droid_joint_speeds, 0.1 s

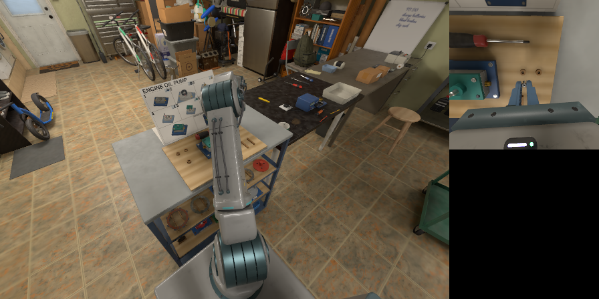R joints 27 48 -22 68 18 67 -54, 558 -399 84, 0 -1 -100, 8 -100 1, 10. Torso joints 529. Base. Camera -12 100 643, 56 -43 -70, -61 -79 0

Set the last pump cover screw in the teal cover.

[-0.02, -0.53, 0.46, 0.68, -0.42, -0.30, -1.65, 1.00, 0.000, 0.000, 0.000, 0.00]
